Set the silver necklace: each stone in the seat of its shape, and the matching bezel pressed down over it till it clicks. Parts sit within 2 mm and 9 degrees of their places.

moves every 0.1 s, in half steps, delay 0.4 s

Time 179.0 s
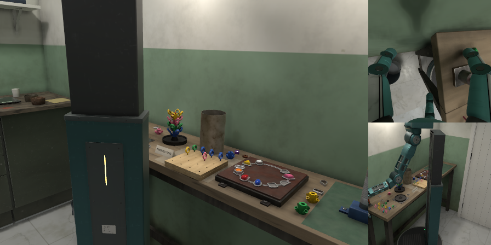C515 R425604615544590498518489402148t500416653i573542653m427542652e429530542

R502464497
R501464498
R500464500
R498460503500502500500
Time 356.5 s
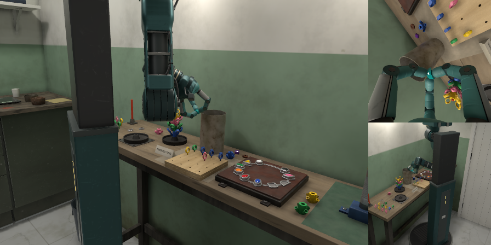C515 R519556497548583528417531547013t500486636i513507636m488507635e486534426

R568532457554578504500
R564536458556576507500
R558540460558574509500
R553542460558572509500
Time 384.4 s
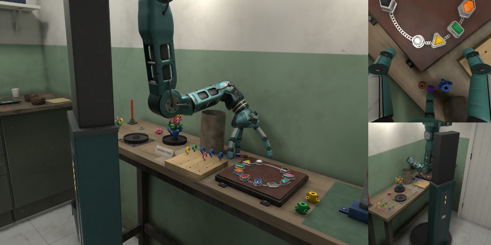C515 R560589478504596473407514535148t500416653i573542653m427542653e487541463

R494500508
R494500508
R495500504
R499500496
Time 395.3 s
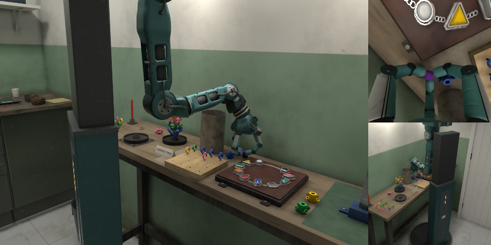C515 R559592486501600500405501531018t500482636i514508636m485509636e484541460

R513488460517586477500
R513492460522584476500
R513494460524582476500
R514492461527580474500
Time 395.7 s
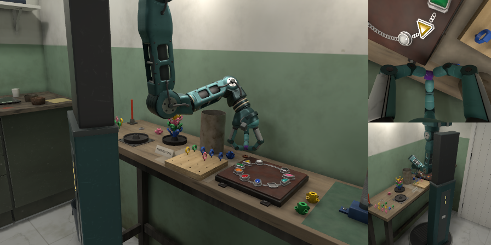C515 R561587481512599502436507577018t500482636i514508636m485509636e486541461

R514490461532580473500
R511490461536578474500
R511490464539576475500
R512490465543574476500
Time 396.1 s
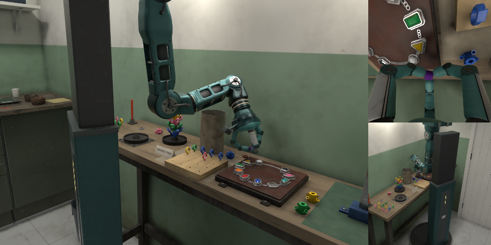C515 R564585473532595503496498600018t500482636i514508636m485509636e486541461

R512490465544572478500
R511492467547572481500
R509494471549574487500
R511496472550574491500
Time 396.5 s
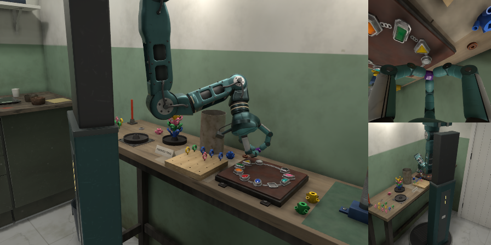C515 R568583464552586502549468581018t500482636i514508636m485509636e484541459

R512498474552572492500i498498498
R511502472551572498500i498498498
R511504472552574505500i498498499
R511506472550574509500i498498499m502498499
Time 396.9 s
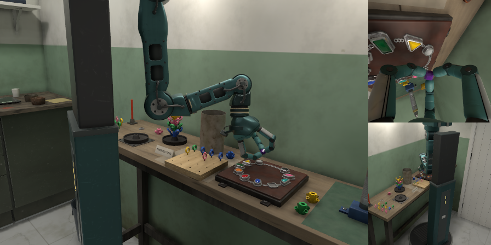C515 R570581457564577499574439528018t500482636i514508636m485508636e483541458

R509508471547574515500i498498499m502498499
R507510468544574520500i497497498
R504510465543574526500i497497498m502498498
R502510459539572533500i498497498m502498498
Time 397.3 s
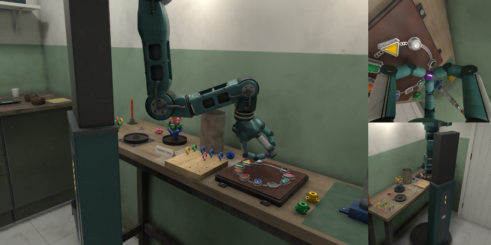C515 R573581451562578493570440462018t500482636i515508636m485508636e486541457

R499510453534572539500i498498498m502498498
R493512446528570545500i498498499m502498499
R486514441522566544500i498498499m502498499
R482512442516554534500i498497499m502498499
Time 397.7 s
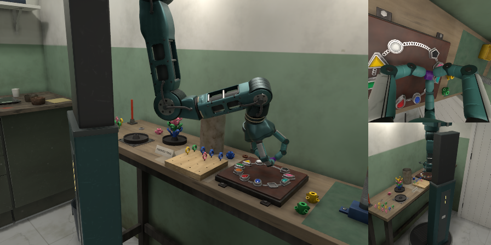C515 R574583444545589490540470413018t500482636i514508636m485509636e493540454

R481512450510538521500i498497498m502498498
R484508469503522510500i498497498m502498498
R493502485500510503500i498497498m502498498
Ri498497499m502498499
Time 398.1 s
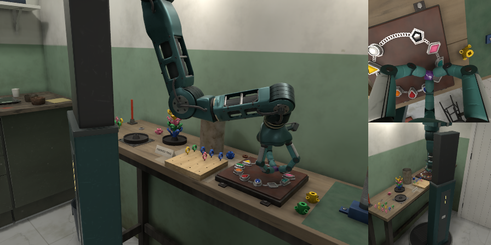C515 R571586432510599497494497400018t500482636i515508636m485509636e505536446

R500502500i498497499m502498499
Ri498497499m502498499
Ri498497498m502498498
Ri498497498m502498498
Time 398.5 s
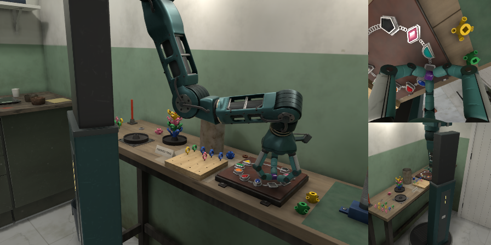C515 R568588425500600501475501403018t500482636i514508636m485509636e507535442

Ri498497498m502498498
Ri498497499m502498499
Ri498497499m502498499
Ri498497499m502498499
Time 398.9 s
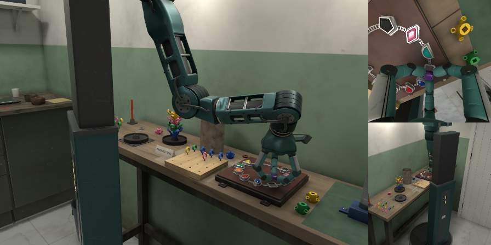C515 R568588425500600500475500403018t500482636i514508636m485509636e507535442

R500506500i498497498m502498498
R500514500i498497498m502498499
R500518500i498497498m502498499
R500516500i498497498m502498498
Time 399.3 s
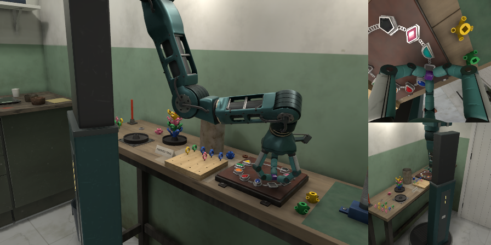C515 R568588425500600500475500403018t500482636i514508636m485509636e507535442

R500510500i498497498m502498498
R500508500i498498499m502498499
Rt500501500i499499500m501499500
Rt500499500i501500500m499500500
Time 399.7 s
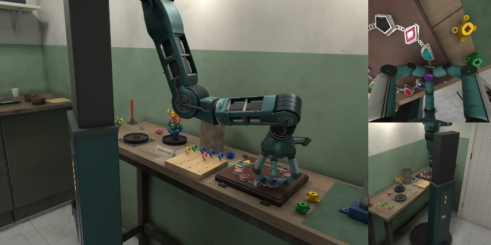C515 R568591425500600500475500403018t500482636i514508636m485509636e507535442

Rt500498500i501501500m499501500
Rt500497500i502501500m498501500
Rt500497500i502501500m498501500
Ri503502500m498501500
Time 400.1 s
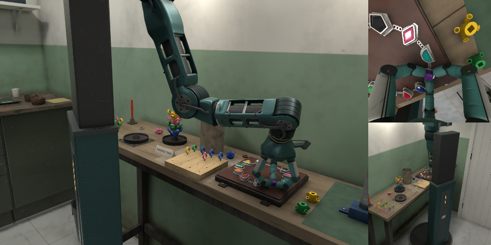C515 R568593425500600500475500403018t500482636i515508636m485509636e507535442

Rm498501500
hold
hold
hold
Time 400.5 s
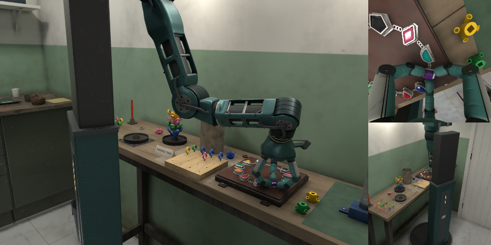C515 R568592425500600500475500403023t500479636i516509636m483510636e507535442

R500484500
R498466504t500497500i502501500m498501500
R491450521500506497500
R484440543502512496500
R472440574503512492500
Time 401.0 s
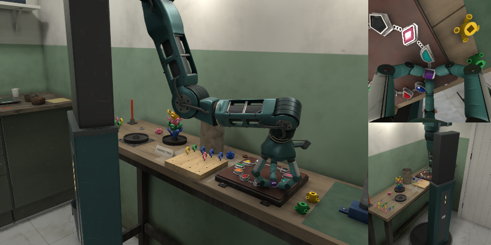C515 R568592425500600500475500403027t500479636i519511636m481511636e507535442

R460446601504506489500t500500501
R453450611506500489500
R452450613509494492500
R449448610509490495500
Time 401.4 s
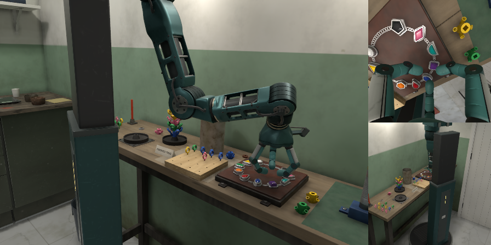C515 R567582429502600500470501404031t500476636i520512636m480512636e504537445

R447450607510486497500
R445452608509480498500
R442454608507476499500
R438460609507472502500
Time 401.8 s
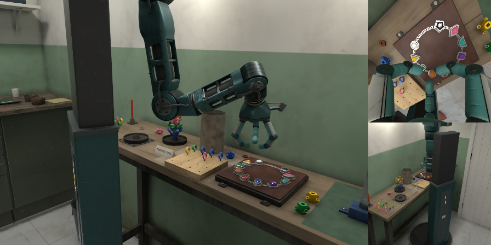C515 R557571453510599504470507405031t500476637i521512637m480512636e490540455

R435468609504468505500
R431476607501462504500
R428482607500460506500
R424486605497458505500
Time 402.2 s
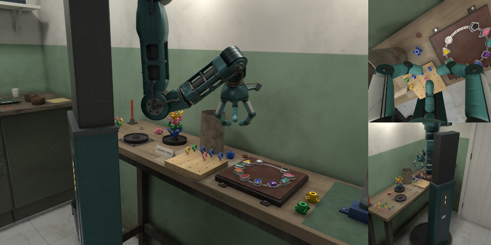C515 R545560476511599510483512402031t500476637i521512637m480512636e481541458

R418490605495456504500
R413494601496454501500
R410498598496454501500
R408500595493454501500
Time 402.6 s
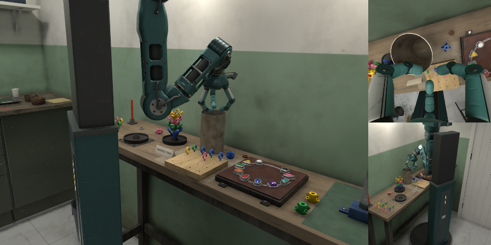C515 R530554499506599513509512401031t500476637i521512637m480512636e481541458

R407504594492452499500
R404510594493450498500
R402518592494448500500
R405528589496448501500
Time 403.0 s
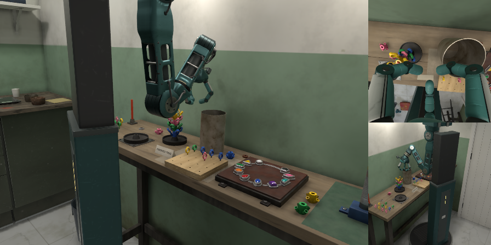C515 R511552521501600509541508409031t500476637i521512637m480512636e485541464

R407536588496446501500
R409550584496444501500
R413562580498442501500
R419576572501442502500
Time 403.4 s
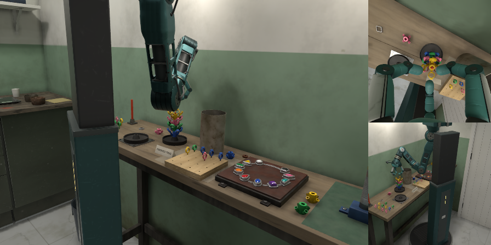C515 R491554540501600502571501430031t500476637i521512637m480512636e487538478

R426586567503444503500
R435586556503448503500
R442580550503452500500
R452570542503460500500
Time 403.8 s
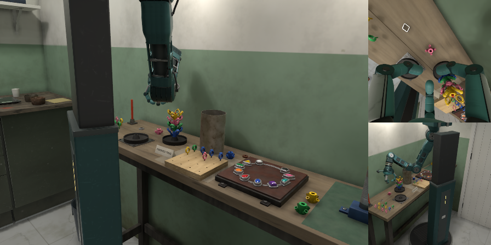C515 R471565558501600498593499464031t500476637i521512637m480512636e483534493

R464556531503470503500
R476536521503480503500
R486520512503488500500
R493508504
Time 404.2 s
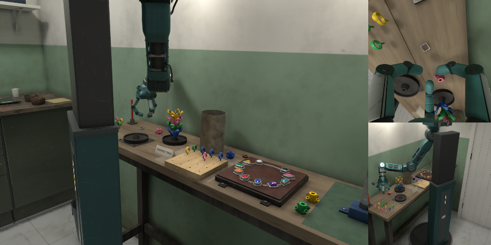C515 R456583571501600499600499502031t500476637i521512637m480512636e477526506

R499502498500498500500
hold
hold
R500500500
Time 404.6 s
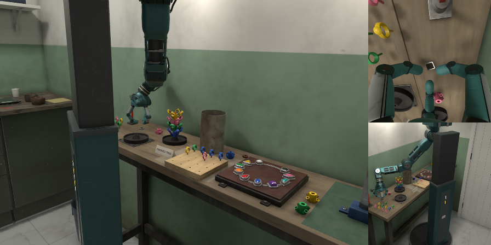C515 R450591576500600500598500519031t500476637i521512637m480512636e474519515

hold
hold
R500514500
R500526500
R501530502
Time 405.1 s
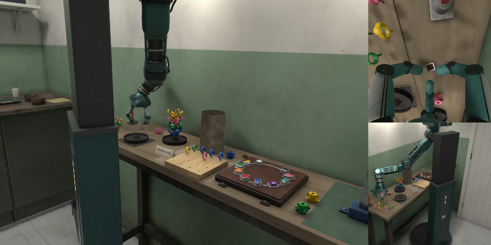C515 R450592576500600500598500520031t500476637i521512637m480512636e474519515

R501528502
R500520500
R500510500
hold
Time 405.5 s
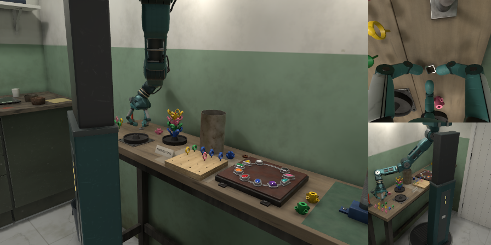C515 R450595576500600500598500520031t500476637i521512637m480512636e474518517

hold
R500500500t500503500i498499500m502499500
Rt500506500i496497500m504498500
hold
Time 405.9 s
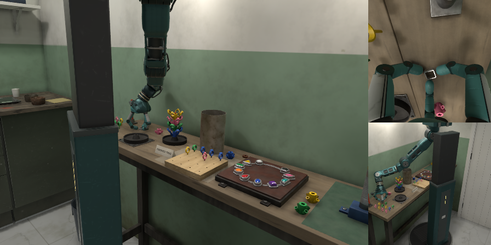C515 R450599576500600500598500520031t500476637i521512637m480512636e474515519

Rt500504500i496497500m504498500
Rt500501500i495497500m504498500
R500500500t500500499i498499499m501499499
Rt500502497i496498496m504498497
hold
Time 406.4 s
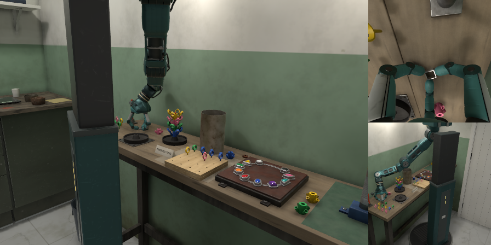C515 R450599576500600500598500520023t500481637i518510637m482510636e474515519

hold
Rt500502499
Ri497498498m503498498
Rt500501500i497498499
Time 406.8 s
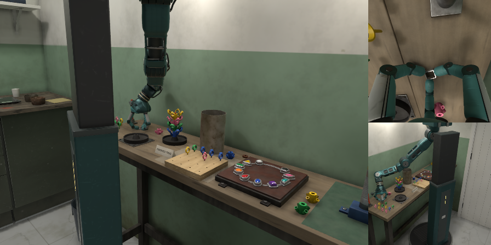C515 R450599576500600500598500520022t500481636i516509636m483510636e474515519

Rm502498498
R500498500
R500488500
R502474499
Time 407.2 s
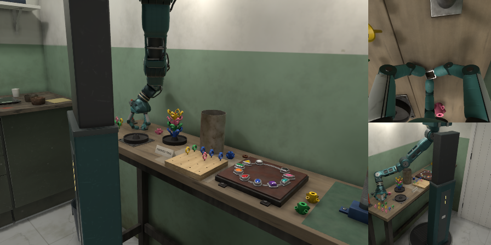C515 R450599576500600500598500520022t500481636i517510636m483510636e474515519

R509456495506494498500
R516442491513486497500
R524438485519482494500i497498497m503498498
R536438480525484489500t500502499i497497497m503498498
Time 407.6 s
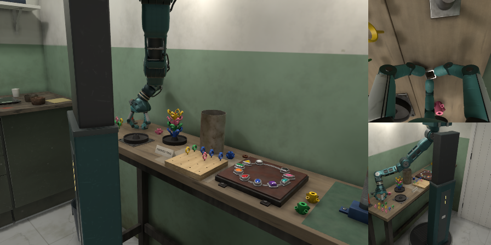C515 R450597576500600500598500520022t500481636i516509637m483510636e474516518

R544438478531484487500i496497497m504497498
R550438475535482486500m504497498
R562432468541480480500
R574424460549478474500m504497497
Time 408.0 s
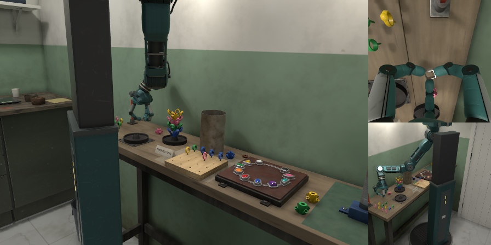C515 R454585574503599512595494529022t500481636i516509636m483510636e475524509

R584420454552474466500m504497497
R592420450551472458500m504497497
R599426449545472448500
R603436448536472440500
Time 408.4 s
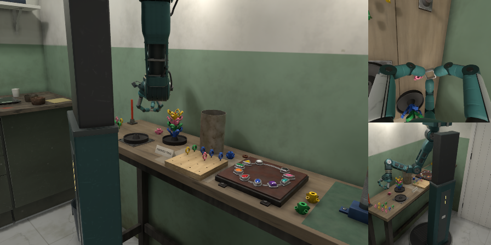C515 R467570569511591541589472537022t500481636i516509636m483510636e478534492

R606448445519472431500
R611462442504472422500
R612476437487474421500
R613488432473476423500
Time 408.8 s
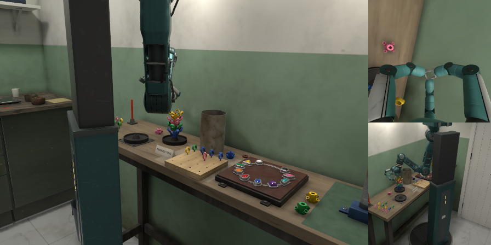C515 R487553559525564573564433537022t500481636i516509636m483510636e481540470

R609498424463478432500
R607506419453478443500
R602510413448478458500
R595514408447480472500i497497498m504496497
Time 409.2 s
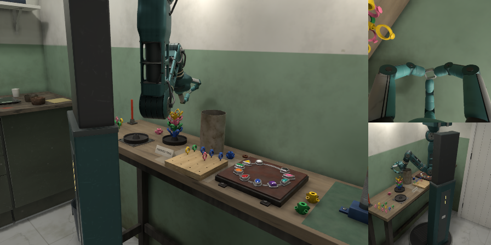C515 R512545546538547580511412546022t500481636i516509636m483510636e480541456

R587520402447480485500i497497498m504496497
R582522395447478493500i497497498m503496497
R572526390448478500500i496497497m503496497
R565530386450478506500i496497497m503496497
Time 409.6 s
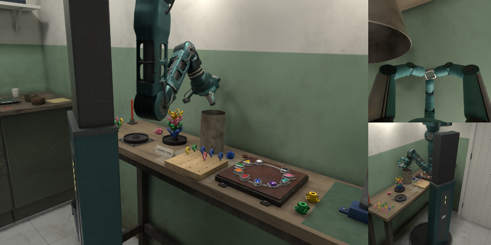C515 R534546527543557570471436571022t500481636i516509636m483510636e477541453

R555534384454480511500i497496497m503496497
R547538380456482514500i497496497m503496497
R537542378461482516500i497496497m503496497
R532546378465482517500i497496498m503496497
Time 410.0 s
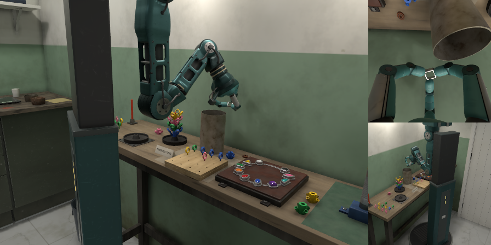C515 R550552504534579551456466583022t500481636i517510636m483510636e480541458

R527550379466484516500i497496498m503496497
R526556380468484515500i497496498m503496497
R523560383472484514500i497496497m503496497
R521564384474484512500i497496497m503496497
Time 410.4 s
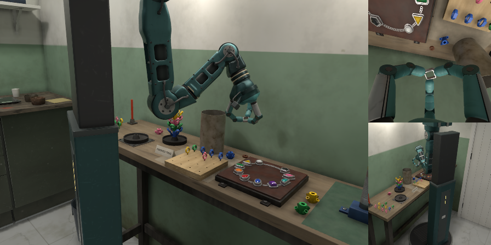C515 R559560477519594529446485583022t500481636i517510636m483510636e486541460

R520566385478484508500i497496497m503496497
R518564389484484506500i497496497m503496497
R515552408488488505500i497496497m503496497
R512538431493492501500i497496497m503496497
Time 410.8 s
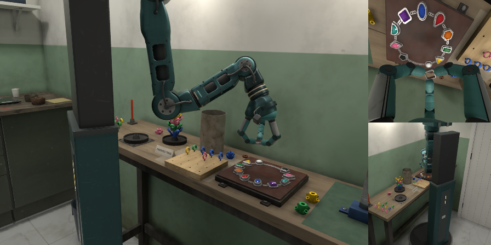C515 R564572451505599511437495578022t500481636i517510636m483510636e489541458

R507526459497494500500i497496497m503496497
R503514479497496500500i497496497m503496497
R502506490i498497498m503497498
Rt500501500i498497499m502498499
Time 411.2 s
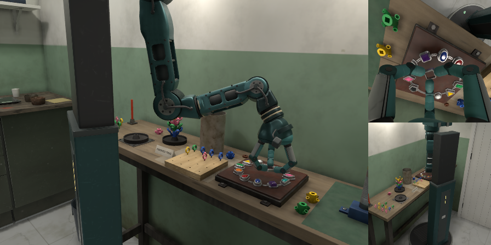C515 R567585428500600501429499571022t500481636i516510636m483510636e492540455

Ri498497499m502498499
Ri498497498m502498498
Ri498497498m502497498
Ri498497498m502497498
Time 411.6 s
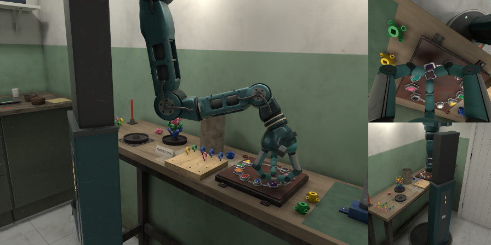C515 R568587425500600500428500570022t500481636i517510636m483510636e492540455

Ri498497498m502497498
Ri498497498m502497498
Ri498497498m502497498
R500506500500498500500i498497498m502497498
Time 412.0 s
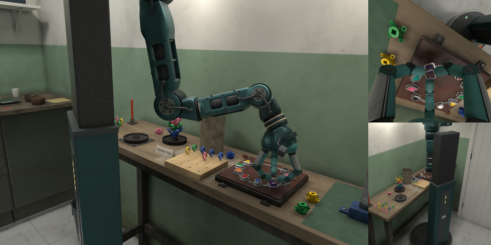C515 R568587425500600500428500570022t500481637i516509636m483510636e492540455

R498514501500496500500i498497498m502497498
R498516501500496500500i498497498m502497498
R500514500i498497498m502497498
R500512500i498497498m502497498
R500510500i499498499m501498499
Rt500501500i499499500m501499500
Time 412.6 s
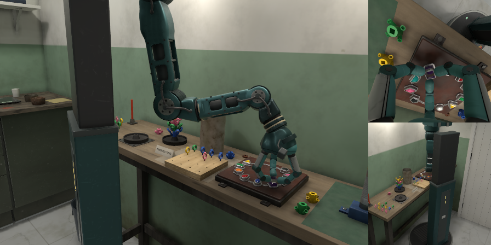C515 R568589425500600500427500568022t500481637i516509636m483510636e492540455

Rt500499500i501500500m499500500
R500500500m499501500
Rt500498500i502501500m498501500
Rt500497500i503502500m497502500
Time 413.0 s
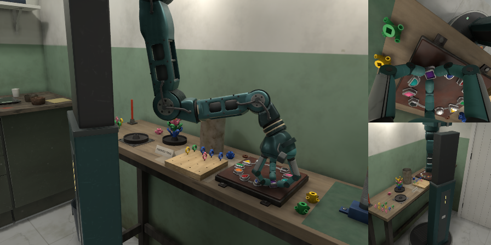C515 R568592425500600500427500568022t500481637i516510636m483510636e491540455

Rt500497500
hold
hold
hold
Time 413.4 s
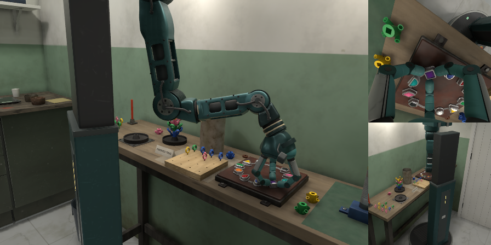C515 R568592425500600500427500568025t500479637i518510636m482510636e491540455

R500490500
R500482500t500504500i498499500m502499501
R500486500t500506500i496498500m504498501
Rt500506500i496498500m504498500
Rt500504500i496498500m505497500
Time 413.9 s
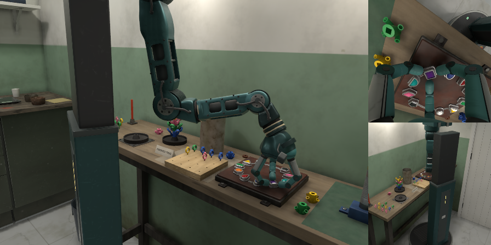C515 R568592425500600500427500568030t500477637i520511636m480512636e491540455

Rt500500499i499499499m502499499
Rt500500499i498499499m502499499
Ri499500500
Rt500501500i498499500m502499500
